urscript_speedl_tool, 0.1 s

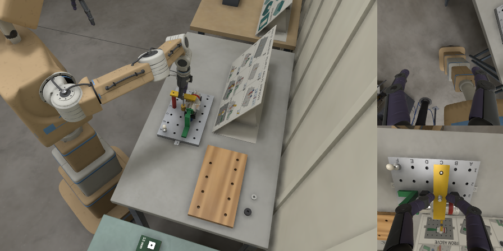R -21 1067 871, -1 100 -1, 28 2 96, 22, tips 0 -19 145, 0 19 146. L -472 810 1123, 0 100 0, 69 0 -72, 126, tips 0 75 146, 0 -74 147. Base. Camera 1207, 0 84 55, 100 0 0

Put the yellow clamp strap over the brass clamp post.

speedl(in_tool([0.000, -0.002, 0.026, 0.00, 0.00, 0.00]), a=5) # right
rq_move(242) # right
set_thumb([0.000, 0.000, 0.000]) # right
set_index([0.000, 0.000, 0.000]) # right
speedl(in_tool([0.000, 0.000, 0.000, 0.00, 0.00, 0.00]), a=5) # left
rq_move(0) # left
set_thumb([0.000, 0.000, 0.000]) # left
set_index([0.000, 0.000, 0.000]) # left
set_base([0.000, 0.000, 0.00])
